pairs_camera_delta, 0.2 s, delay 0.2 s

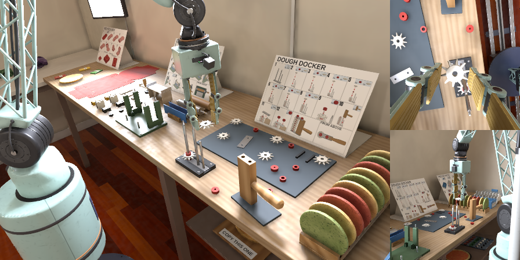R 33 -36 967, 15 86 49, -92 30 -24, 54. Camera 672, -13 -86 -50

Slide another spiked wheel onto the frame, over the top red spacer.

position x=-63 y=-27 z=+53 rotation rx=+0.5 ry=-0.7 rz=+0.9 grip=-9
